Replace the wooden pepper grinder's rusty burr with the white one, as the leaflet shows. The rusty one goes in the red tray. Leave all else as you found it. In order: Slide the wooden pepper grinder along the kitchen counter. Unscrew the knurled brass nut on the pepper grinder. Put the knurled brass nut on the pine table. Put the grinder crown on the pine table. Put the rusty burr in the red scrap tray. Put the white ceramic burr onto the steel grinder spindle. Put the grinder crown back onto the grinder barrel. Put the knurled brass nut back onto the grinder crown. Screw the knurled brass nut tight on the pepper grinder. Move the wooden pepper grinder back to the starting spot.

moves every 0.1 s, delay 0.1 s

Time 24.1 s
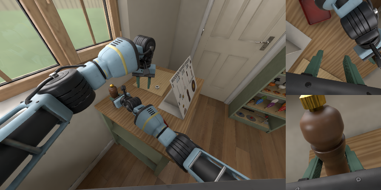C543 R447618371430534563567500574046e535599277 L500583355500600500401500512045e449541298

hold
hold
R507496489
R514494477501499501500
R521492466501498502500
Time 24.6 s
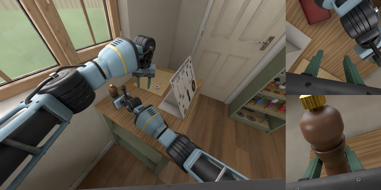C543 R449617369431535563567500574046e536601275 L500583355500600500401500512045e449541298

R525490460e531529474
R529491459501498501500e535526473
R532492463501497502500e536522475
R536496474501497502500
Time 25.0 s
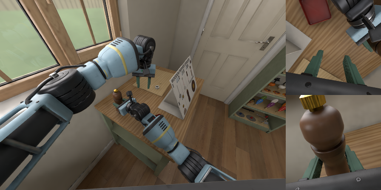C543 R459614353429533562566500576046e549613264 L500583355500600500401500512045e449541298

R538499487501497501500
R538501499501498501500
R537503508501498501500
R535505514501498501500
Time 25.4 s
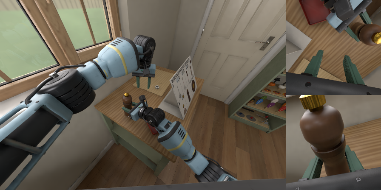C543 R475613346426531559563501578046e565617259 L500583355500600500401500512045e449541298

R534505518500498501500
R533505518500499501500
R531505517501499501500
R524506512
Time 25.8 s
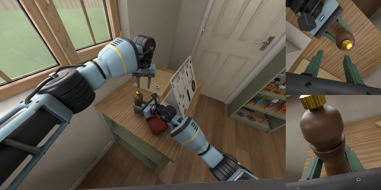C543 R490616353424530557560502580046e580613263 L500583355500600500401500512045e449541298

R515507508
R506509503
R502509501
R501506500
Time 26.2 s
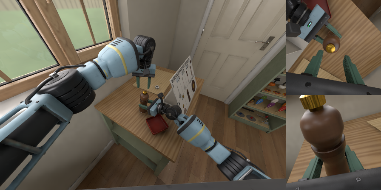C543 R497620357423529557560501580046e585610264 L500583355500600500401500512045e449541298

hold
R500503499
hold
L500500500
R499503500499500499500
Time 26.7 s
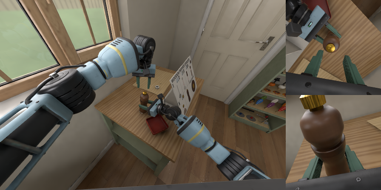C543 R497621357423529557560501580046e585610264 L500583355500600500401500512045e449541298

R499503500498500497500
R498502501498500497500
R498501501499500497500
hold
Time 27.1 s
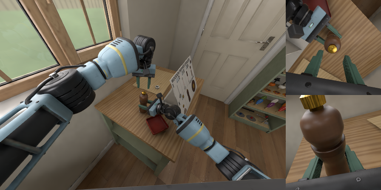C543 R497621358424533557560500580046e584610265 L500583355500600500401500512045e449541298

hold
hold
R500500500499500500500 L500508500500508500500
L500515500500516500497
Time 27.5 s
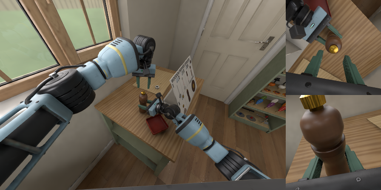C543 R496621358425534557560499580046e584610266 L500583355500600500401500512045e449541298

L500517500500517500500
L500514500500516500496
L500513500500514500500
L500512500500513500496
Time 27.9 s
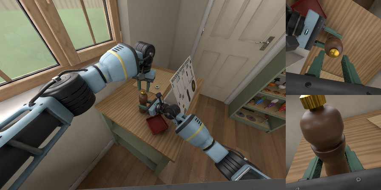C543 R497621358425534557560500580046e584610265 L500589355500600500407500536038e448544298

L500512500500513500500
L500511500500512500500
L500506500500507500500
hold
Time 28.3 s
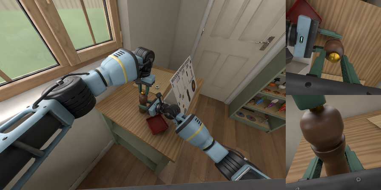C543 R497621358425534557560500580046e584610266 L500595355500600500415500553034e448547298

L500500500
hold
L500500500500500500466
hold
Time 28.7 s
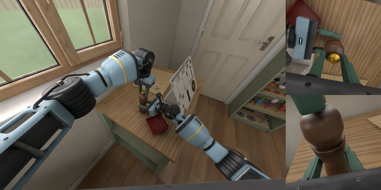C543 R496621358425534557560500580046e584610266 L500595355500600500416500555033e448547298

hold
hold
L501500499500496500500
L501500499500477500500
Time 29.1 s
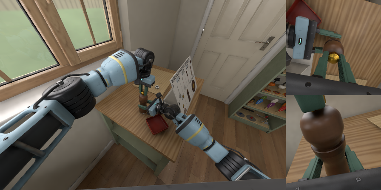C543 R497621358425534557560500580046e584610265 L500595355500600500416500554023e448547298

L500500500500457500500
L500499500500448500500
L500499500501446500500
L501499500501445500500
